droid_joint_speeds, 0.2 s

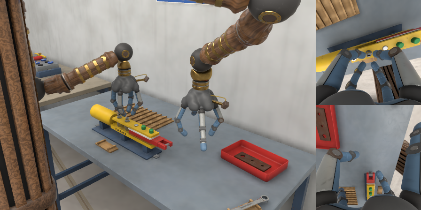R joints 63 85 -129 121 63 -60 -69, 488 -316 201, 0 0 -100, -71 70 0, 79, tips 0 -50 179, 144 0 160, 0 49 179, -144 0 160. L joints 98 6 -122 117 5 -114 144, 470 95 167, 0 0 -100, 46 -89 0, 36, tips 0 32 178, 25 0 177, 0 -24 177, -24 0 177. Torso joints 633. Base. Camera -339 -927 735, 65 65 -38, 71 -71 0

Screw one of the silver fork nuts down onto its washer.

[0.00, -0.01, -0.01, -0.01, -0.01, 0.00, 0.00, 0.59, 0.000, 0.000, 0.000, 0.000, 0.000, 0.000, 0.000, 0.000, 0.000, 0.000, 0.000, 0.000, -0.39, 0.05, 0.35, -0.02, 0.07, 0.01, 1.35, 0.84, 0.000, -0.002, 0.005, 0.025, 0.000, 0.012, 0.000, -0.025, 0.011, -0.026, 0.000, 0.012, 0.006, 0.000, 0.000, 0.00]
